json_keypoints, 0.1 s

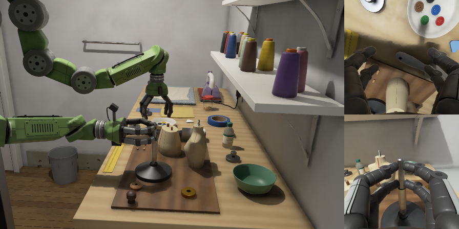R 510 -95 1063, 98 -17 1, -17 -98 -2, 4, tips 18 -11 144, 18 9 143, -18 10 143, -18 -11 144. L 545 243 1003, 0 0 -100, 96 29 0, 89, tips 18 53 147, 18 -53 147, -18 -53 147, -18 53 147. Base. Camera 460 -918 1410, 13 94 -33, 99 -12 4
{"right": {"points": [392.3, -73.8, 1061.4, 512.6, -82.5, 1062.7, 508.4, -106.6, 1062.3], "thumb": [18.4, -11.3, 144.0], "index": [18.4, 9.2, 143.3], "middle": [-18.4, 10.0, 143.5], "ring": [-18.4, -10.6, 143.7]}, "left": {"points": [544.5, 242.9, 1123.3, 596.9, 258.3, 1003.3, 492.3, 227.1, 1003.3], "thumb": [18.4, 52.6, 146.6], "index": [18.4, -52.6, 146.8], "middle": [-18.4, -52.6, 146.7], "ring": [-18.4, 52.5, 146.8]}, "base": [0.0, 0.0, 0.000]}

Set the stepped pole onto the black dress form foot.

{"right": {"points": [392.0, -73.4, 1055.8, 511.9, -84.2, 1057.1, 508.5, -103.9, 1056.7], "thumb": [18.4, 15.3, 127.8], "index": [18.4, -26.8, 119.0], "middle": [-18.4, -27.6, 117.3], "ring": [-18.4, 27.2, 117.4]}, "left": {"points": [544.1, 242.8, 1123.6, 596.6, 258.2, 1003.6, 491.6, 226.9, 1003.6], "thumb": [18.4, 52.7, 146.9], "index": [18.4, -52.9, 146.7], "middle": [-18.4, -53.0, 146.7], "ring": [-18.4, 52.9, 146.7]}, "base": [0.1, 0.1, 0.000]}
